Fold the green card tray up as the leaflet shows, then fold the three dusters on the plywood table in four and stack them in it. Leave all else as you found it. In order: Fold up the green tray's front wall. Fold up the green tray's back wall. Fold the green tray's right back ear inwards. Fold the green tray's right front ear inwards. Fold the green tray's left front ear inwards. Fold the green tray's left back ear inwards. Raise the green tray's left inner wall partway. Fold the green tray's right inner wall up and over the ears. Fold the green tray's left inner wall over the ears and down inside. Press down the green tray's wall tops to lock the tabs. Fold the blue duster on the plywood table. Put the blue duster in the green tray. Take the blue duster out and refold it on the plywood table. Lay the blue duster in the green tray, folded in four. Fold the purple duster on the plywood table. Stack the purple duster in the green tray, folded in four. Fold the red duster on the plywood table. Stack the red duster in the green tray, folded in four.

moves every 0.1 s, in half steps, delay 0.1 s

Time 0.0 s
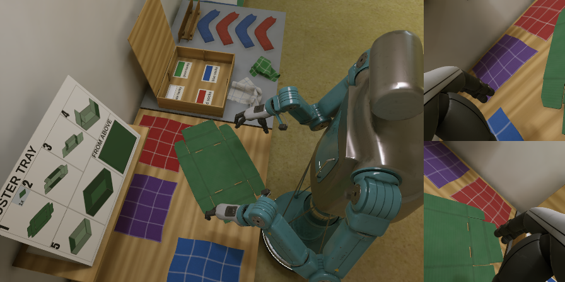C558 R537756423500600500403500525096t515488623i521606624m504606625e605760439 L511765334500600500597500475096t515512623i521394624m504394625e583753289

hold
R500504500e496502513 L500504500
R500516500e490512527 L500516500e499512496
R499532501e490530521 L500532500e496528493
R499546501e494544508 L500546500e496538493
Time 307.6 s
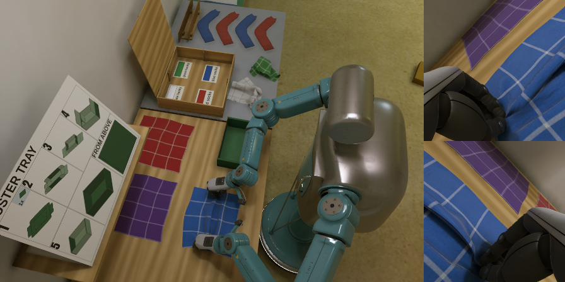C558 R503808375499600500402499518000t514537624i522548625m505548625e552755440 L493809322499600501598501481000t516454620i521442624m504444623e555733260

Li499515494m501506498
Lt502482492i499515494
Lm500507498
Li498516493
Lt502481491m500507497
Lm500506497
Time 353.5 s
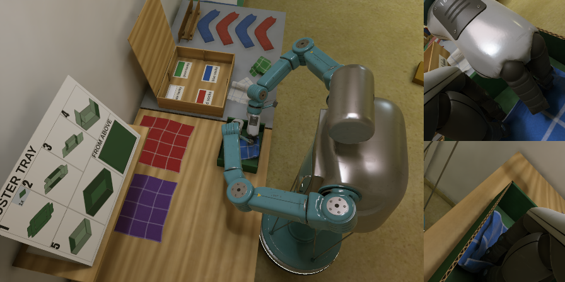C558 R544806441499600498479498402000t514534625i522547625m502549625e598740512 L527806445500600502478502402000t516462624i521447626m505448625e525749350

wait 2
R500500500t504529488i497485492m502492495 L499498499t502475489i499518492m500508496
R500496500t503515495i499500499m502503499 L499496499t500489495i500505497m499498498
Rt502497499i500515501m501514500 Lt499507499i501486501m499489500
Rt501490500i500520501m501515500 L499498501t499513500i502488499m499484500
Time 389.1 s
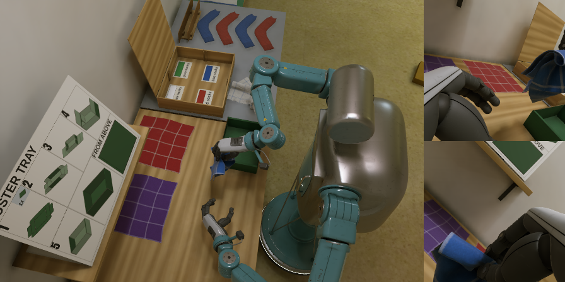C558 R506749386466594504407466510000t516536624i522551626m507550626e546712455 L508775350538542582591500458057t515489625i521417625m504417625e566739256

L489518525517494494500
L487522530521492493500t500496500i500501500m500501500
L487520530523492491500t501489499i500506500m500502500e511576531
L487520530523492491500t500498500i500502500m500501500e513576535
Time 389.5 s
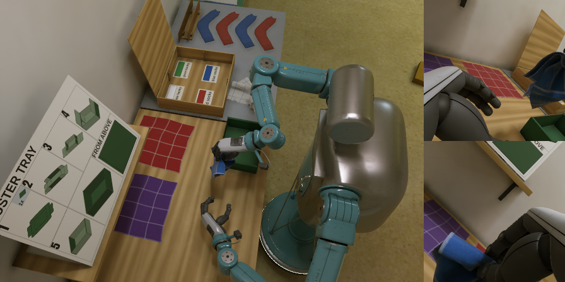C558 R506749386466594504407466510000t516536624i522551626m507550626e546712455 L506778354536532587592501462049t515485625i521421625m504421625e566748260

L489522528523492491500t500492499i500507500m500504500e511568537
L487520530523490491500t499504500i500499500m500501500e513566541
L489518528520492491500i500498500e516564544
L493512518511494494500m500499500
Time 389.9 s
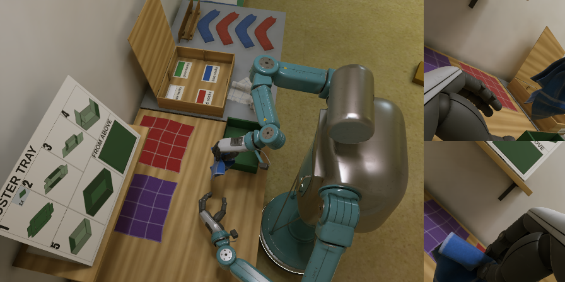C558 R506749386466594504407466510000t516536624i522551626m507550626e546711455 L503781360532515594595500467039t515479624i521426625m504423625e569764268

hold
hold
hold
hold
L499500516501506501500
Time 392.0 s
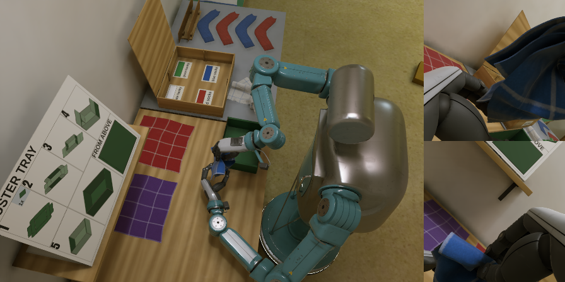C558 R506749386466594504407466510000t516536624i522551626m507550626e546711455 L507778389551504586586500449046t515484624i521422625m504423625e556775287

hold
Lt500494500i500505500m500505500
L500498500
Li500505500m500505500
L500498500t500496500i500505500m500505500
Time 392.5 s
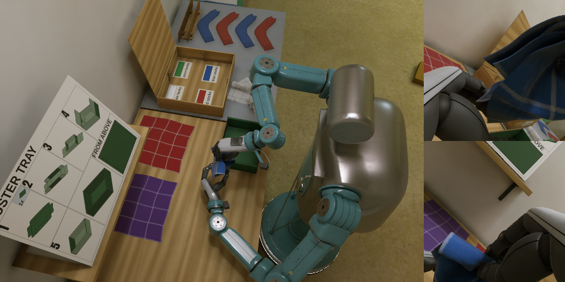C558 R506749386466594504407466510000t516536624i522551626m507550626e546711455 L507778389551504586586500449039t515480624i521426625m504426625e556775287

Lt500496500i500505500m500505500
Li500505500m500505500
Lt500496500i500505500m500505500
Lt500496500i500505500m500505500
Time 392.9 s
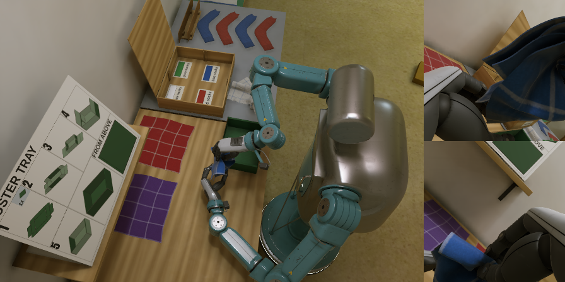C558 R506749386466594504407466510000t516536624i522551626m507550626e546711455 L507778389551504586586500449029t515476624i521432625m504432625e556775287

Lt500496500i500505500m500505500
Lt500496500i500505500m500505500
Lt500495500i500505500m500505500
Li500505500m500505500
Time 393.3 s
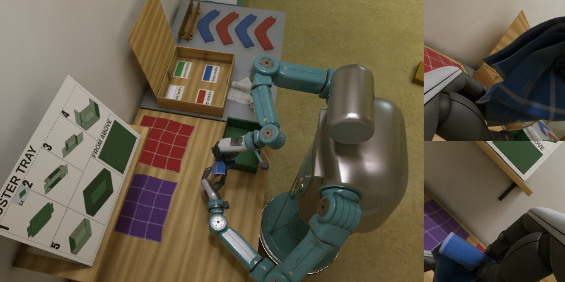C558 R506749386466594504407466510000t516536624i522551626m507550626e546711455 L507778389551504586586500449018t515471624i521438626m504438625e556775286

Lt500495500i500506500m500505500
Lt500495500i500506500m500505500
Lt500495500i500506500m500505500
Lt500495500i500506500m500505500
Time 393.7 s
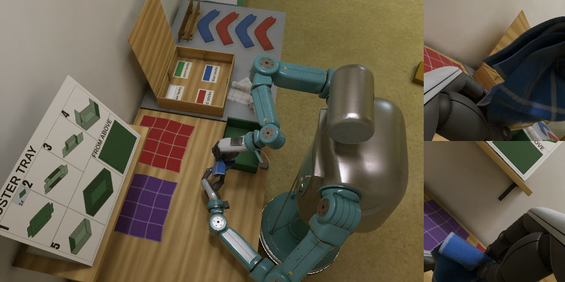C558 R506749386466594504407466510000t516536624i522551626m507550626e546711455 L507778389551504586586500449006t515466624i521444626m504444625e556775287

Lt500495500i500506499m500505500
Lt500495500i500506499m500505500
Lt500494500m500506500
Lt500492499
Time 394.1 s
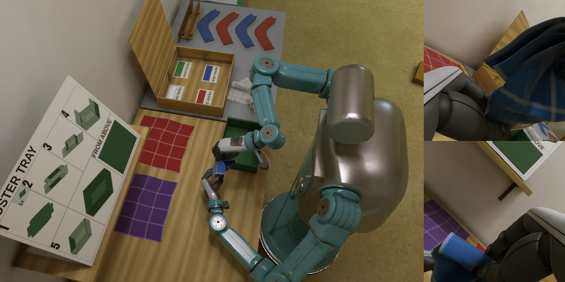C558 R506749386466594504407466510000t516536624i522551626m507550626e546711455 L507778389551504586586500449000t515463625i522449626m504449626e556775287

Lt501487496i499508497m501504498
Lt502475490i497515493m501507495
Lt503466484i496522489m501511493
Lt503466484i495520490
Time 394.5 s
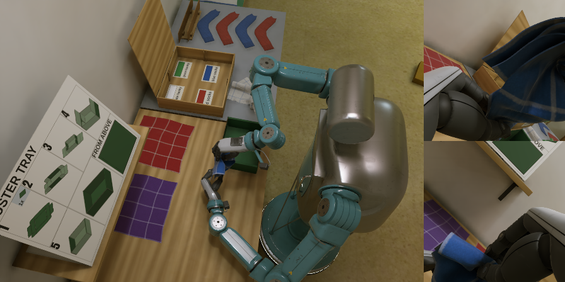C558 R506749386466594504407466510000t516536624i522551626m507550626e546711455 L507778389551504586586500449000t515462626i522451625m504452626e556775287

Li494518491
hold
Li496519490
hold
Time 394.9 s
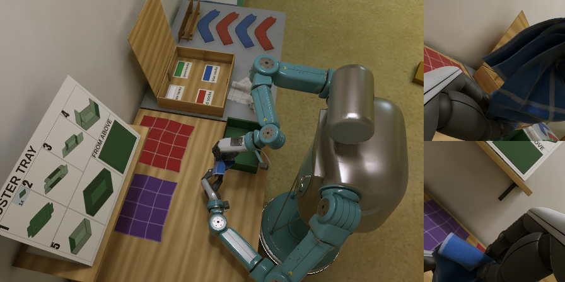C558 R506749386466594504407466510000t516536624i522551626m507550626e546711455 L507778389551504586586500449000t514460625i522452625m506453625e556775287

hold
Li496520490
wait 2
R500500503497500500500 L497498486e497490486
R500500506494498500500 L493496470497498500500e501484476
R500500506494496500500 L490494459496496501500e507482473
R501500504493494501500 L491494458496496501500
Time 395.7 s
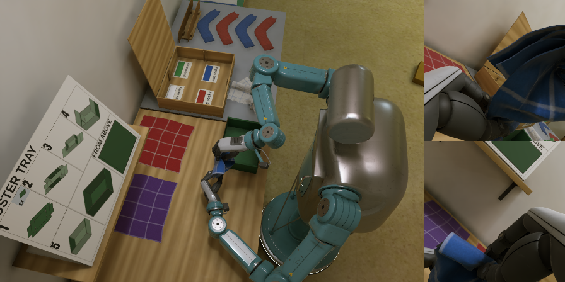C558 R506749386466594502407466511000t516536624i522551626m507550626e546712456 L506778386550505586586500450000t514460625i522452625m506453625e556773284

R501500504493494501500 L490492459496498501500
R501500504492494500500 L490492462496498501500
R500500503492494500500 L490488462494496506500
R500500503492496500500 L493486462490496510500
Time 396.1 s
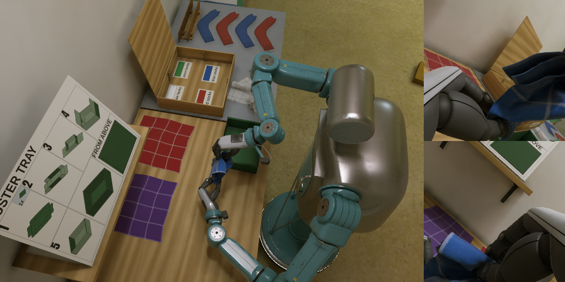C558 R506749387465594495406466509000t517536624i522551626m507550626e547713461 L504776377548508587587500452000t514460625i522452625m506453625e557769279

R501500501490496501500 L491480463489494511500
R501500501490494501500 L490474465487494513500
R499500501490496501500 L491468466489494514500
R499500501492496500500 L491466469489494514500
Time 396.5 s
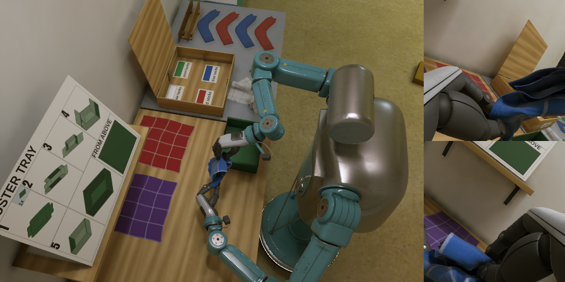C558 R506749387465593488406466507000t517536624i522551626m507550626e548716465 L502773369544519588589503455000t514460625i522452625m506453625e559763272

R499500501492496500500 L493466473487494513500
R497498503490496501500 L494466477486494514500
R499498501490496501500 L494464480484494516500
R499498501492498500500 L494460483482496516500
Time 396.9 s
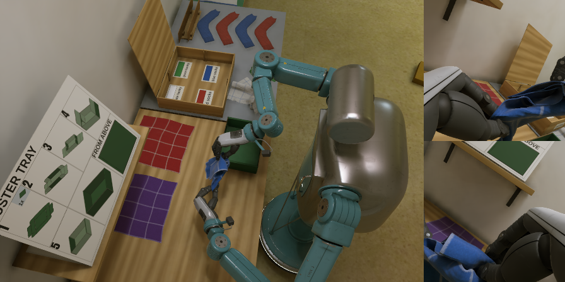C558 R506749387465592482406466507000t517536624i522551626m507550626e549718468 L500767364538530588590508458000t514460625i522452625m506453625e559754265

R497498500492498500500 L493458484482494516500
R496498501490496501500 L494458486482494516500
R496496501490496501500 L496458490482494516500
R496496501490496501500 L496456493480494517500
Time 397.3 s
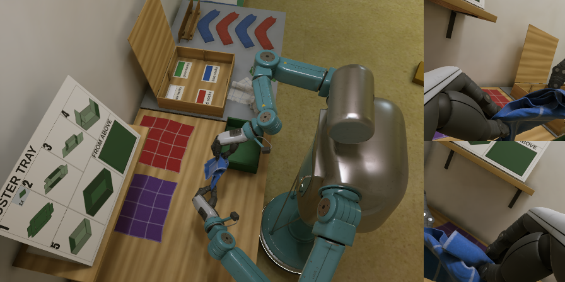C558 R505748387465590473406466507000t517536624i522551626m507550626e550720471 L498758360529547584591514461000t514460625i522452625m506453625e558742260

L496466496486496511500
R500500500497498500500
hold
hold
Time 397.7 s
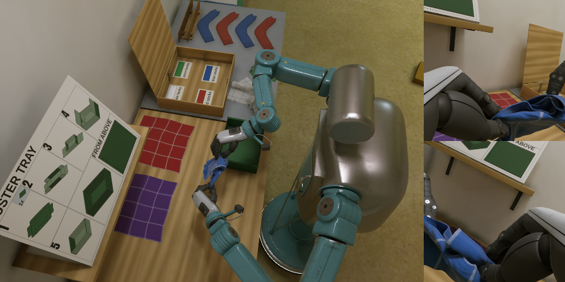C558 R505748387465588468406465507000t517536624i522551626m507550626e551721473 L497752359522557579591517462000t514460625i522452625m506453625e558735259

hold
hold
Rt502527488i498481491m498490494
Rt500514494i499494497m498501498
Rt499493499i500514501m498516500
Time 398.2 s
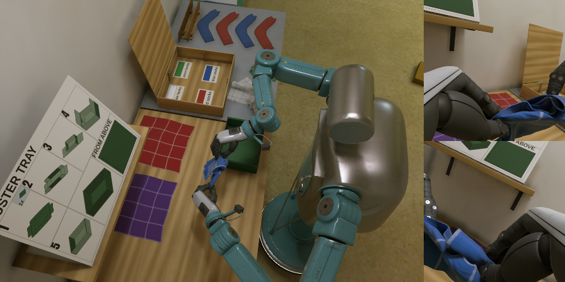C558 R505748387465588468406466507000t517536624i521551626m507550626e551722473 L497752359522557579591517462000t514460625i522452625m506453625e558735259

Rt499481500i501521500m500528501
Rt499477501i500522500m500524500
Rt499483501i500518499
Rt500494500i500509499
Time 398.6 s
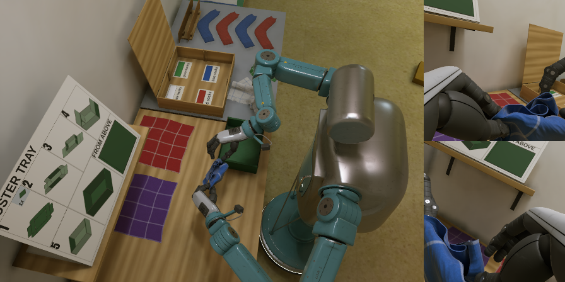C558 R505748387465588468406466507035t515522624i521569626m504573626e551722473 L497752359522556579591517462000t514460625i522452625m506453625e558735259

Ri500503500m500501500
hold
hold
hold
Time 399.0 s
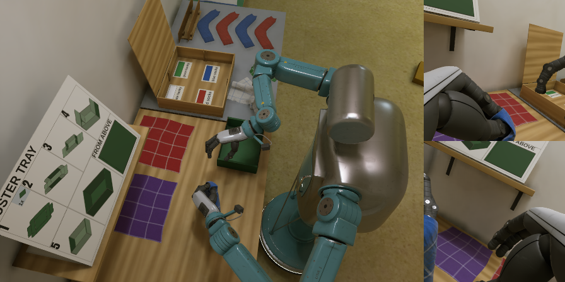C558 R505748387465588468406466507048t515515624i521578625m504578625e551722473 L497752359522556579591517462000t514460625i522452625m506453625e558735259

hold
hold
hold
hold
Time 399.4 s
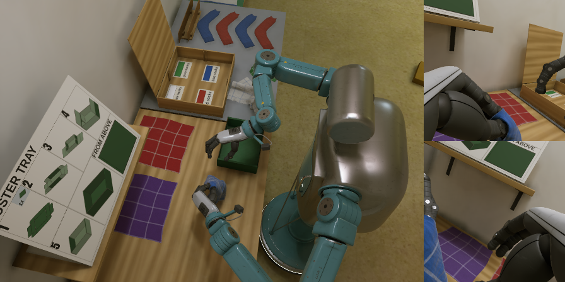C558 R505748387465588468406466507047t515516624i521578626m504578625e551721473 L497752359523556579591517462000t514460625i522452625m506453625e558735259

hold
hold
hold
hold
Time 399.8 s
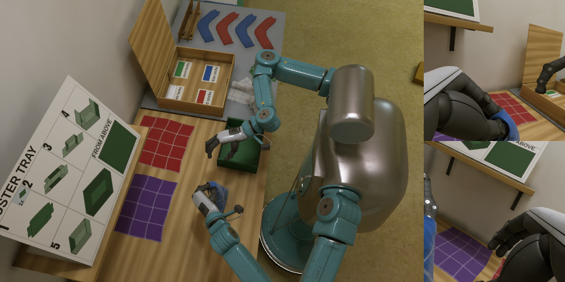C558 R505748387465588468406466507047t515516624i521578626m504578625e551722473 L497752359523556579591517462000t514460625i522452625m506453625e558735259

hold
hold
hold
hold
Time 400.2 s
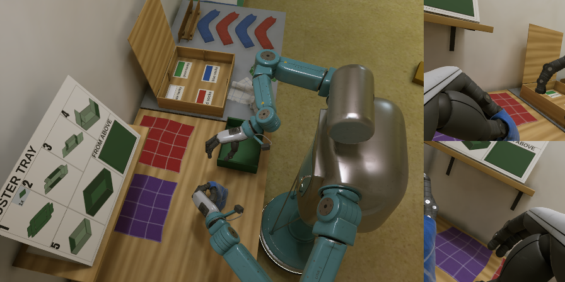C558 R505748387465588468406466507047t515516624i521578626m504578625e551722473 L497752359523556579591517462000t514460625i522452625m506453625e558735259

hold
hold
R504508516490498499500e513508527 L500486494492498509500
R510514530482494496500 L497470489484494516500
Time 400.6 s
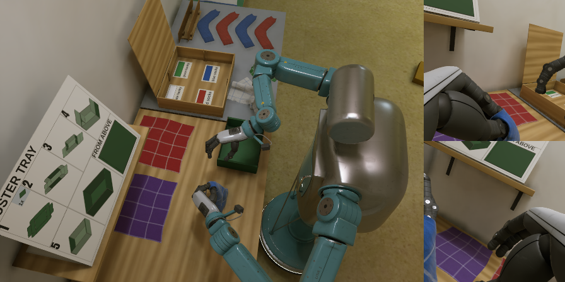C558 R505748387465588468406466507047t515516624i521578626m504578625e551722473 L497752359523556579591517462000t514460625i522452625m506453625e558735259

R514516537477492494500 L496462490482494518500
R514516537476494496500 L496464490482494516500
R513516535476494496500 L496466487482494516500
R513516535476492496500 L496466487483494517500
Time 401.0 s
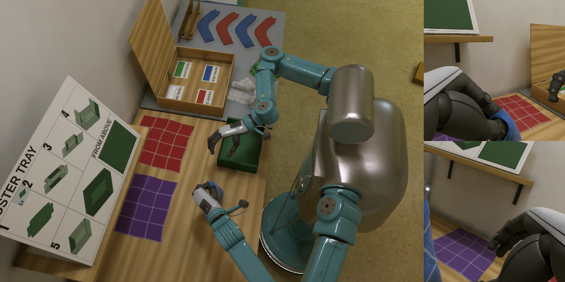C558 R507750392469584456405469508047t515516624i521578626m504578625e558728485 L496746357513566574590523463000t514460625i522452625m506453625e558730258

R513516535477492494500 L497466489483494517500
R513516533479494496500 L499468490483496517500
R509510520486496497500 L499480493489498511500
L499492499
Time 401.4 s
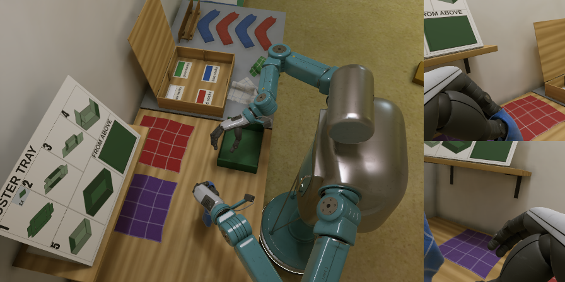C558 R510754400474575439404474508047t515516624i521578626m504578625e569734496 L495739354500577564588530464000t514460625i522452625m506453625e558727257

hold
hold
hold
hold
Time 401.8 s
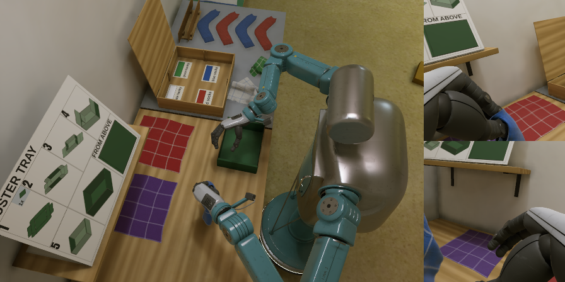C558 R511754400475574437404474508047t515516624i521578626m504578625e570735498 L495738353499578562588531463000t514460625i522452625m506453625e558727257

hold
hold
hold
hold
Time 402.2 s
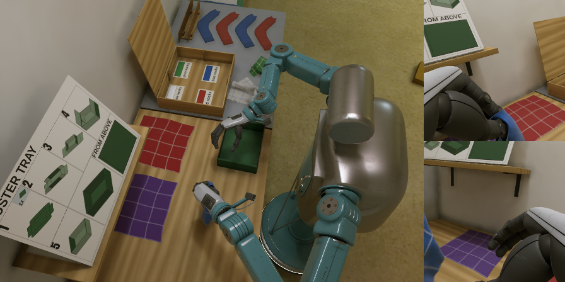C558 R511754400475574437404474508047t515516624i521578626m504578625e570735497 L495738354499578562588531463000t514460625i522452625m506453625e558727257

hold
hold
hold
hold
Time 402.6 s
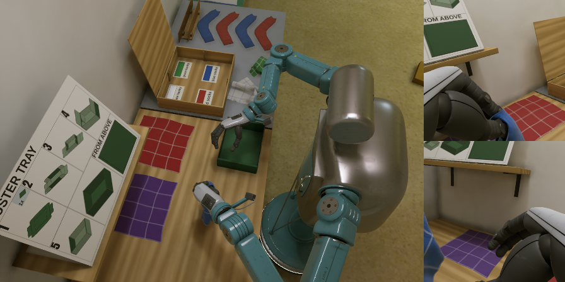C558 R511754400475574437404474508047t515516624i521578626m504578625e570735497 L495738354499578562588531463000t514460625i522452625m506453625e558727257

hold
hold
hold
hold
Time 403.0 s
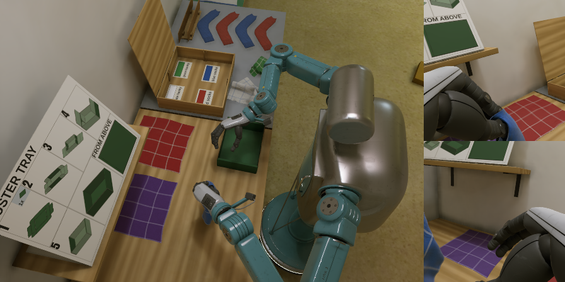C558 R511754400475574437404474508047t515516624i521578626m504578625e570735497 L495738354499578562588531463000t514460625i522452625m506453625e558727257

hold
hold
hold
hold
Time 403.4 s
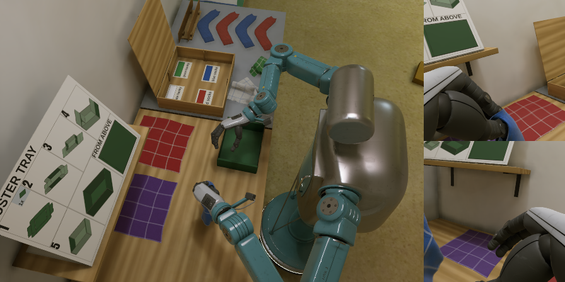C558 R511754400475574437404474508047t515516624i521578626m504578625e570735497 L495738354499578562588531463000t514460625i522452625m506453625e558727257

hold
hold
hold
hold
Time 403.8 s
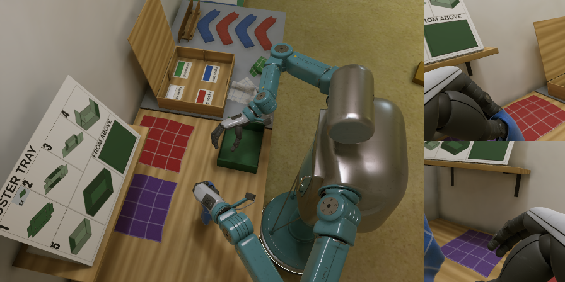C558 R511754400475574437404474508047t515516624i521578626m504578625e570735497 L495738354499578562588531463000t514460625i522452625m506453625e558727257

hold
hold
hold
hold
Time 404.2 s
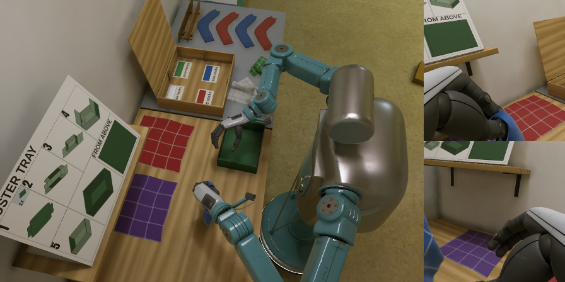C558 R511754400475574437404474508047t515516624i521578626m504578625e570735497 L495738354499578562588531463000t514460625i522452625m506453625e558727257

R500508500494500500500t500499500i500501500m500501500 L497500503493490501500
R501514499487500499500t500495500i500505500m500505500 L493498504487482501500
R501518499486500497500e514520506 L492496506486478503500e473510516
R500516497484498499500e514518506 L492496506484478504500
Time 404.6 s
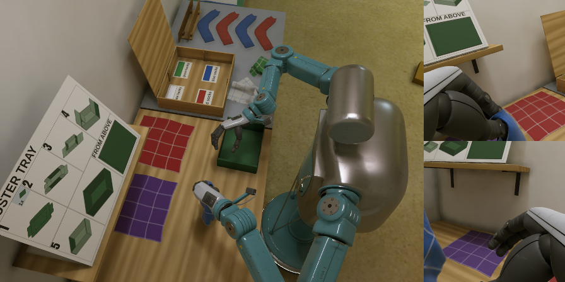C558 R511756400476570433404475509052t515513624i521580626m504581625e572738498 L494738354493582558590530469000t514460625i522452625m506453625e556728258

R501516496484498499500 L490494504484478504500
R503518497484500499500 L490496504483478503500
R500516497484500499500 L492496506483478503500
R500516497484500499500 L492496506484478504500
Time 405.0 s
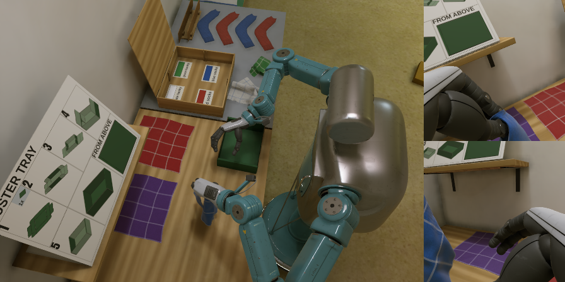C558 R511759399477563426403477511057t515511624i521582626m504583625e575742499 L491737354483587546594529480000t514460625i522452625m506453625e548731263

R503516497486498497500 L490496507484478504500
R503518497484498496500 L490496507484478501500
R500516497484500499500 L490496507484476501500
R501516496484500499500 L489496506484476504500
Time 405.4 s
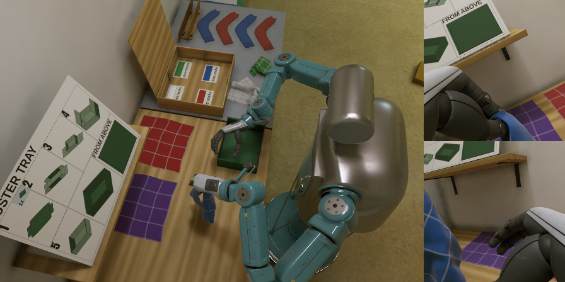C558 R512762398479555419403481512057t515511624i521582626m504583625e578748499 L489736355474591533595529493000t514460625i522452625m506453625e538734272

R503516497484500499500 L490496507484478504500
R503518497484500499500 L490496507483478503500
R501518496486500497500 L490496507483478503500
R501516496486498497500 L490496507483478503500
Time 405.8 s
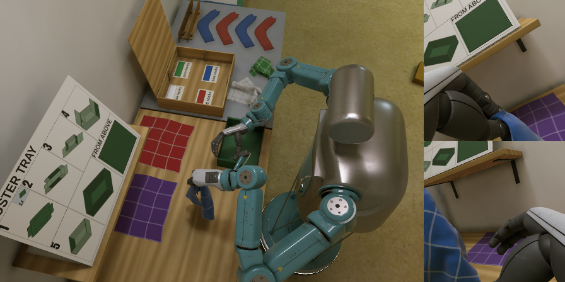C558 R512765397479546413402483514057t515511624i521582626m504583625e582755498 L486735356468593517595532505000t514460625i522452625m506454625e529733283

R501516496484498499500 L489498506484478504500e472476542
R503518497484500499500 L490498507486478503500e475464537
R503518497483500497500 L490496507486478503500e479438530
R500518497486500497500 L490498507483478503500e484408524
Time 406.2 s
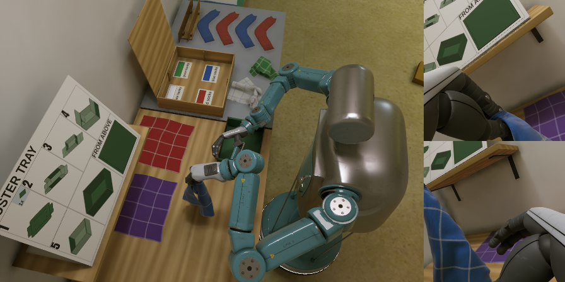C558 R512769396481536409402486515057t515511624i521582626m504583625e586761496 L484735357464593502592535516000t514460625i522452625m506454624e523728292

R501516496486500497500 L489496506483478503500e492394525
R501516496484500499500 L489496506486478503500e497396534
R501516496484500499500 L489498506486478503500e500406542
R501516496486500497500 L490498504486480503500e500426542
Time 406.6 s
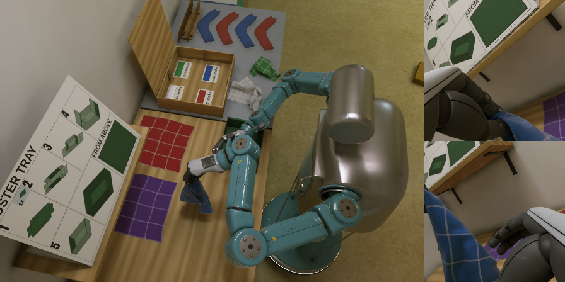C558 R513772395482526405402490516057t515511624i521582626m504583625e590767494 L482734358463592485588540527000t514460625i522452625m506454624e521708298

R501510499490500499500 L494498503490486501500e501456530
hold
hold
hold
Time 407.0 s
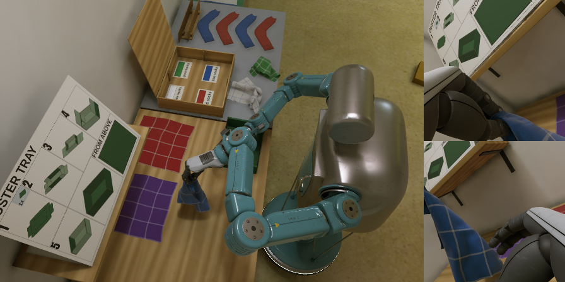C558 R513773395482520404402491517057t515511624i521582626m504583625e593771491 L481734358463590477585543532000t514460625i522452625m506454624e521698304

L500500500
hold
hold
hold
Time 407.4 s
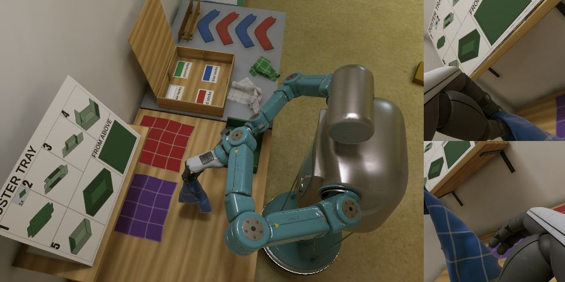C558 R513773395482521404402491517057t515511624i521582626m504583625e593771491 L480734358463590477585543531000t514460625i522452625m506454624e521698304

hold
hold
hold
hold
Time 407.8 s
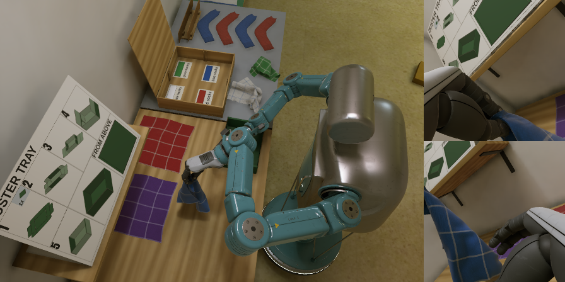C558 R513773395482521404402491517057t515511624i521582626m504583625e593771491 L480734358463590477585543531000t514460625i522452625m506454624e521698304

hold
hold
hold
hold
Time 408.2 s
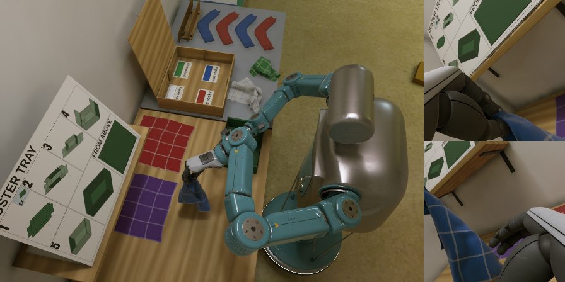C558 R513773395482521404402491517057t515511624i521582626m504583625e593771491 L480734358463590477585543531000t514460625i522452625m506454624e521698304

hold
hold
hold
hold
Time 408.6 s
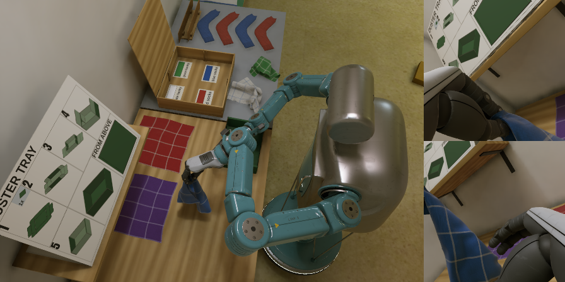C558 R513773395482521404402491517057t515511624i521582626m504583625e593771491 L480734358463590477585543531000t514460625i522452625m506454624e521698304

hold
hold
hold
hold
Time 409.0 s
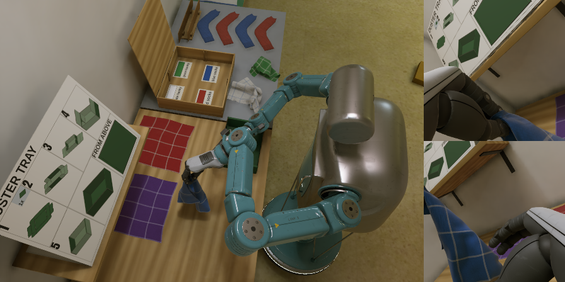C558 R513773395482521404402491517057t515511624i521582626m504583625e593771491 L480734358463590477585543531000t514460625i522452625m506454624e521698304

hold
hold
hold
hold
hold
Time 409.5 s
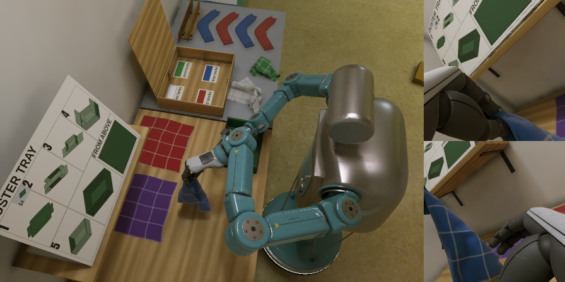C558 R513773395482521404402491517057t515511624i521582626m504583625e593771491 L480734358463590477585543531000t514460625i522452625m506454624e521698304

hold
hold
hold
R494500497499498499500t500504500i500498500m500497500 L503490500500510500500e510484487
